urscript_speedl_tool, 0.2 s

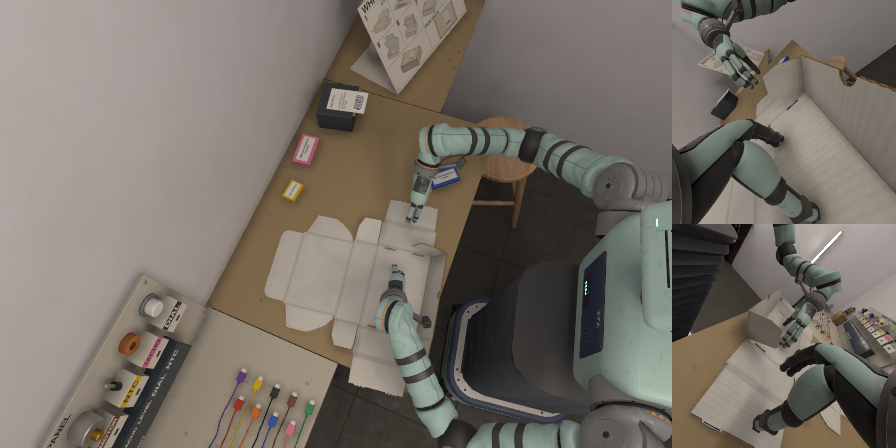R 137 1082 470, -4 100 -4, -41 -5 -91, 63, tips 13 0 105, 18 74 105, 4 78 105. L 75 1144 264, 0 100 3, -8 3 -100, 81, tips 13 10 102, 17 -88 105, 4 -90 105. Base. Camera 1977, -7 93 37, 100 8 0

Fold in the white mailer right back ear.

speedl(in_tool([-0.170, 0.085, -0.005, -0.51, 0.05, 0.15]), a=5) # right
rq_move(111) # right
set_thumb([-0.005, 0.034, 0.003]) # right
set_index([0.000, -0.003, 0.001]) # right
set_middle([0.000, -0.042, 0.000]) # right
speedl(in_tool([0.001, -0.002, -0.001, 0.00, 0.00, 0.00]), a=5) # left
rq_move(30) # left
set_thumb([0.000, 0.000, 0.000]) # left
set_index([0.000, 0.000, 0.000]) # left
set_middle([0.000, 0.000, 0.000]) # left
set_base([0.000, 0.000, 0.00])
